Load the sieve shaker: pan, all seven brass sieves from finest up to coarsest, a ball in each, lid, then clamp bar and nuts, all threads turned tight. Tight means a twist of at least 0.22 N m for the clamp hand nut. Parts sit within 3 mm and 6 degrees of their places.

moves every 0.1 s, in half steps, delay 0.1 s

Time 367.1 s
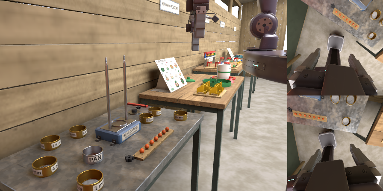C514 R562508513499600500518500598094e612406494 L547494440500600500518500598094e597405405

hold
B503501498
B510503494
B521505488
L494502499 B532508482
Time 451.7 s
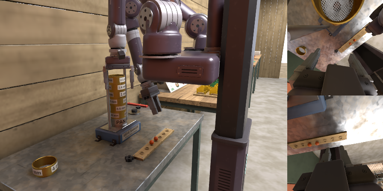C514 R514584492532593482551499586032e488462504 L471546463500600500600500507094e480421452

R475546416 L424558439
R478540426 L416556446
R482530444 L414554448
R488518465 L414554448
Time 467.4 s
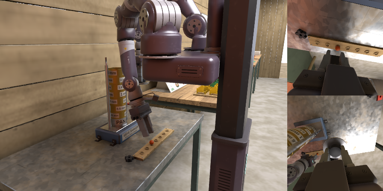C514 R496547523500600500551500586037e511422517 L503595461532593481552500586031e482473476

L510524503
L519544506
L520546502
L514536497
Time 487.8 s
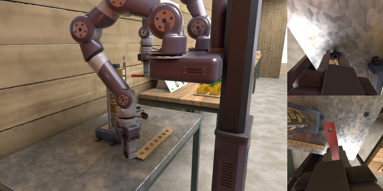C514 R503542535500600501509499600026e526420524 L482603433500600500446500584033e450485439

R513434408498482500500 L492410517500476500500
R507432409498482500500 L488418523500470500500
R491430414498482498500 L486424525500466500500
R474428424498482498500 L486426525500466500500
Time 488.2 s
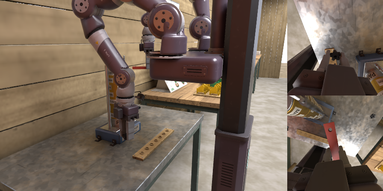C514 R505528516499600502497498600026e539411510 L480585436500600500434500575033e453464444

R446430441498482500500 L485426528500466500500
R423436457498484500500 L486428525500466498500
R406450469498488500500 L488442521500472498500
R395464474498490500500 L491460515500480500500
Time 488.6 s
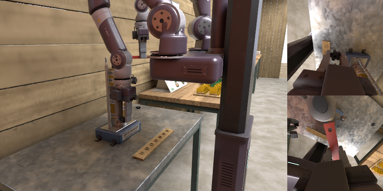C514 R495514503500600501484499599026e543408504 L478569441500600500418500557033e461445448

R391480475 L495478509500490500500
R393492477
R412498481
R434498485
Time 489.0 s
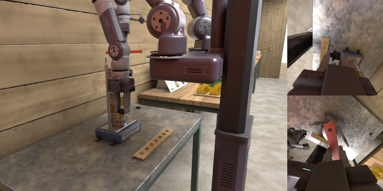C514 R473509498501600500480500598026e529413502 L476564443500600500413500550033e465438449

R467498491
R490498497
hold
hold
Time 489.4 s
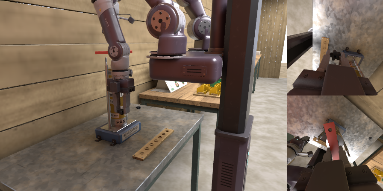C514 R464509495500600500480500598026e523416501 L476564443500600500413500550033e465438449

hold
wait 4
R502500502 L502500502
hold
hold
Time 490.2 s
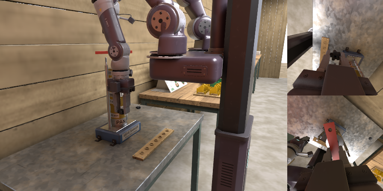C514 R464509496500600500480500598026e523416501 L476564444500600500413500550033e465438449

hold
R504498500500488500500
R504500500500476500500
R504502500500468500500
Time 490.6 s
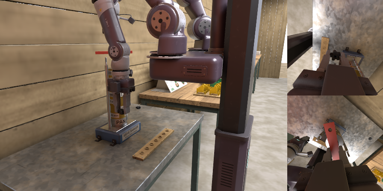C514 R464509496500600500477500597026e523416501 L476564444500600500413500550033e465438449

R504502500500464500500
R504500500500464500500
R504500500500464500500
R506502499500464500500
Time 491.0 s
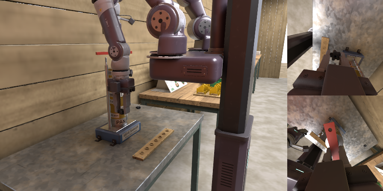C514 R465510496500600500454500589026e523416501 L476564444500600500413500550033e465438449

R506502499500464500500
R504502500500464500500
R504502500500464500500
R504502500498464500500
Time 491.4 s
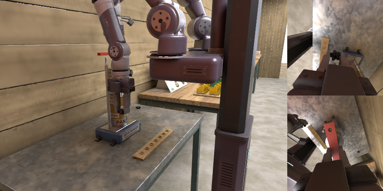C514 R466511496500600501432500573026e523416501 L476564444500600500413500550033e465438449

R504500500498466500500
R502500500500472500500
R502500500500478500500
R502498498500488500500
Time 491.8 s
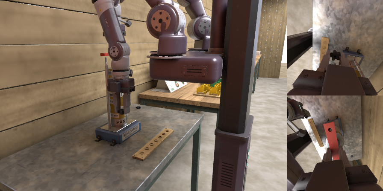C514 R466511496500600500416500555026e523416501 L476564444500600500413500550033e465438449

R502498500
R502498500
hold
hold
R500502500
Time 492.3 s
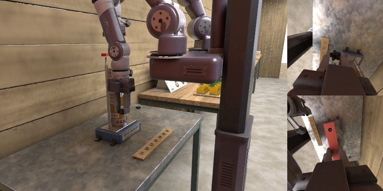C514 R466511495500600500413500550026e523416501 L476564444500600500413500550033e465438449

R500506500
R502510500
R502512500
R502508500
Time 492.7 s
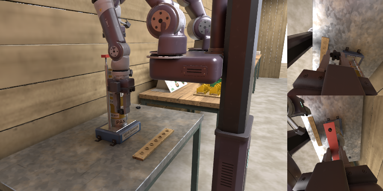C514 R466513495500600500413500550026e523417501 L476564444500600500413500550033e465438449

hold
hold
hold
R502514500
R502530500
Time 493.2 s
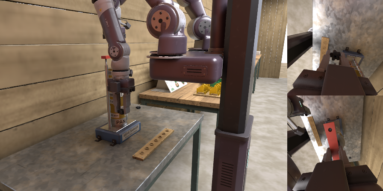C514 R466514495500600500414500550026e522417501 L476564444500600500413500550033e465438449

R502532500
R502524500
R502514500
R502510500500500502517
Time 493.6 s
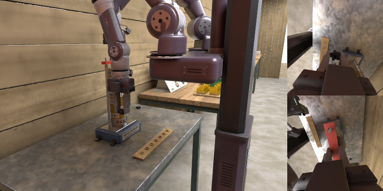C514 R466520495500600500414500550026e519419501 L476564444500600500413500550033e465438449

hold
hold
hold
L500496500500496500500
L497474508500488500500
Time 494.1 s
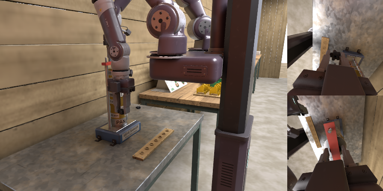C514 R466521495499600500414499550043e519420501 L476564444500600500413500550033e465438449

R502494502 L492450517500476500500
R504466502 L488432525500468500500e567424489
R510440503 L487424527500464500500e578422480
R543444512 L487418529498464500500e584428473
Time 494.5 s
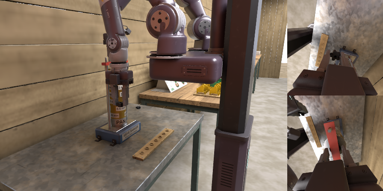C514 R466519496500600500413499550043e520419501 L474555447500600500407500536033e473428448

R579468524 L487418529498462500500e583438469
R600492532 L485420530500462500500e579448466
R604506534 L485420530500462500500e569456465
R600526532500498498500 L485418530500462498500e561464470
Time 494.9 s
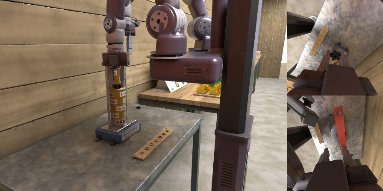C514 R479511500499600500413499550043e534411503 L471538453499600500400499510033e490415441

R590546533500498498504 L483418530500462498500
R565564544 L483418530500462500500
R536574557e460518524 L481422534500462500500
R509576569502498498500e435530535 L473432549500468500500
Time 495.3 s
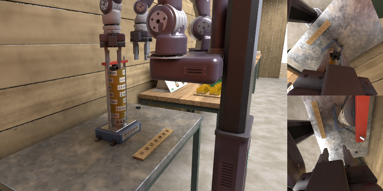C514 R497520507499600500413499549047e541409506 L468520459500600500402500483033e503408435

R492574577e428538545 L464446566500474498500
R484574580500498500500e431548553 L464470566500484498500
R484574582e438552559 L471490555500494500500
R486572582502498502500e442558562 L485500532
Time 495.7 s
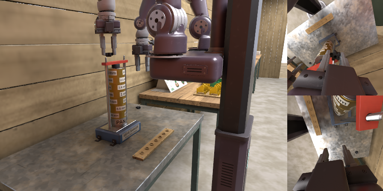C514 R497536523500600499413501548047e527417515 L462509470500600500406500465033e502406437

R486570580e450558563
R486570578502498502500e456562567
R484572580
R484572582502498500500
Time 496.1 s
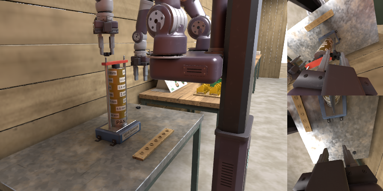C514 R494551540500600499412500547047e517429529 L460509474500600500407500464033e500408440

R486572582
R486572582502498502500
R484572582
R484572582502498502500
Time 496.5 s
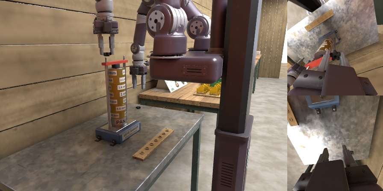C514 R491566557500600499411501546047e511444543 L460509474500600500407500464033e500408440

R486572582
R486572582502498502500
R486572580
R484572580502498502500
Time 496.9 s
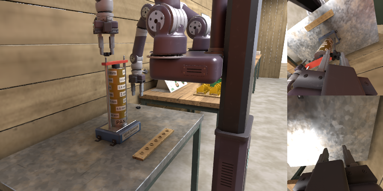C514 R488581574500600499411501545047e510461555 L460509475500600500407500464033e500408440

R486570578
R489556565
R491540547504498502500
R494522525
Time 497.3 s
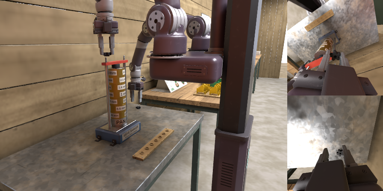C514 R485595589500600499410501544047e512480562 L460509475500600500407500464033e500408440

hold
hold
R500498500500500500500
hold
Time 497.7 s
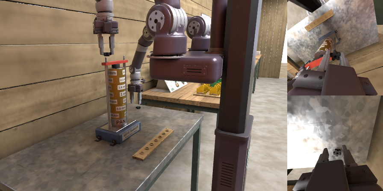C514 R484598592500600500410500543047e512484563 L460509475500600500407500464033e500408440

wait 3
R500500498 L500498498
hold
R500498498 L502498498
hold
hold
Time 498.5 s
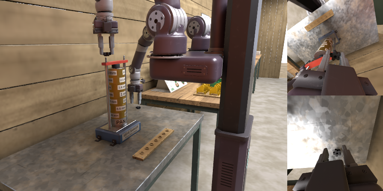C514 R484598592500600500410500543047e512484563 L460509474500600500407500464033e500408439

hold
L495502513
L491502529
L491502533
